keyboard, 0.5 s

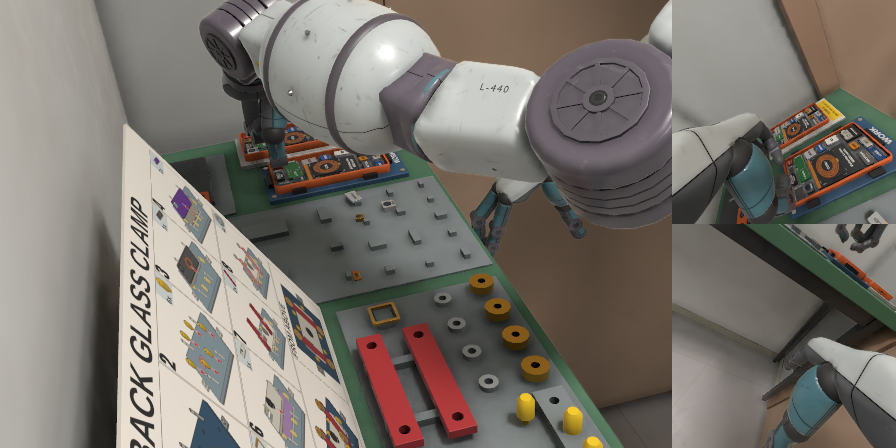R 227 730 1050, 9 100 2, -99 9 -4, 119, tips 21 -14 152, 30 130 154, 6 130 154. L -145 511 988, -1 100 0, 28 1 -96, 6, tips 24 -39 133, 27 -77 136, 9 -54 92. Base. Camera 1407, -6 54 84, 99 11 0

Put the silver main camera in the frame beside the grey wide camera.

L> r6
